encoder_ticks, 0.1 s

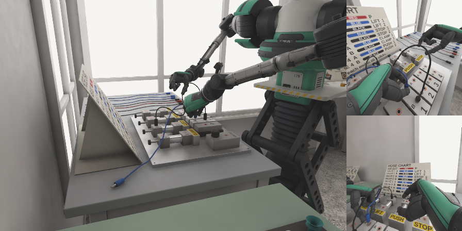R joints 82 125 -129 127 42 30 57, 298 -347 150, 51 62 -60, 85 -25 46, 14, tips 15 26 124, 15 67 126, 6 44 75, -10 40 66, -21 39 60. L joints 82 11 -111 96 -110 20 -119, 311 -213 84, -45 -39 -80, -68 73 3, 2, tips 15 -35 125, 16 -59 126, 7 -45 63, -10 -43 57, -22 -42 51. Torso joints 349. Base. Camera 883 472 365, -53 -79 -31, -83 56 0
2976,3470,579,3498,2529,2390,2697,14,15,26,124,15,67,126,6,44,75,-10,40,66,-21,39,60,2981,2174,783,3143,794,2276,698,2,15,-35,125,16,-59,126,7,-45,63,-10,-43,57,-22,-42,51,349,0,0,2048

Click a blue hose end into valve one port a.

2976,3470,579,3498,2529,2390,2697,15,15,26,124,15,67,126,6,43,75,-10,40,65,-21,39,59,2978,2173,781,3140,793,2274,696,0,16,-46,122,18,-47,122,7,-45,63,-10,-43,57,-21,-42,51,349,0,0,2048
